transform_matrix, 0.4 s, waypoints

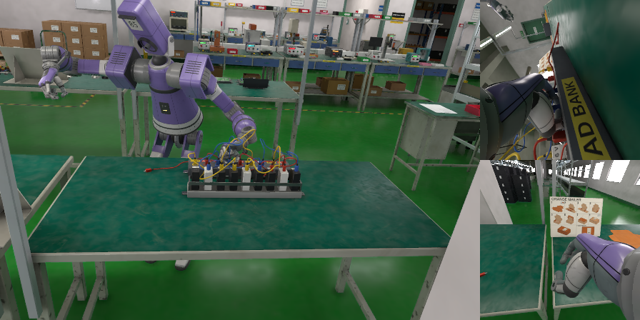R 417 -300 264, -1 49 -87, 100 -2 -2, 9, tips 18 30 106, 18 64 108, 7 43 74, -10 40 66. L 321 429 49, 87 32 -38, -39 91 -12, 0, tips 15 -35 106, 18 -57 109, 6 -45 63, -10 -43 56. Base. Camera 1675 766 692, -89 -19 -40, -24 97 7
right matrix: 0.021 1.000 -0.006 0.417 0.873 -0.016 0.488 -0.300 0.488 -0.015 -0.873 0.264; gripper: 0.009; thumb: 0.018 0.030 0.106; index: 0.018 0.064 0.108; middle: 0.007 0.043 0.074; ring: -0.010 0.040 0.066
left matrix: -0.303 -0.394 0.868 0.321 -0.256 0.911 0.324 0.429 -0.918 -0.124 -0.377 0.049; gripper: 0.000; thumb: 0.015 -0.035 0.106; index: 0.018 -0.057 0.109; middle: 0.006 -0.045 0.063; ring: -0.010 -0.043 0.056
base: 0.000 0.000 0.000

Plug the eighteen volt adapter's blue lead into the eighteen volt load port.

right matrix: 0.021 1.000 -0.005 0.417 0.873 -0.016 0.488 -0.300 0.488 -0.015 -0.873 0.264; thumb: 0.019 0.029 0.106; middle: 0.007 0.044 0.073; ring: -0.010 0.041 0.065
left matrix: -0.302 -0.394 0.868 0.321 -0.255 0.911 0.325 0.429 -0.919 -0.123 -0.376 0.051; thumb: 0.018 -0.038 0.105; index: 0.019 -0.052 0.106
base: 0.001 0.000 0.000
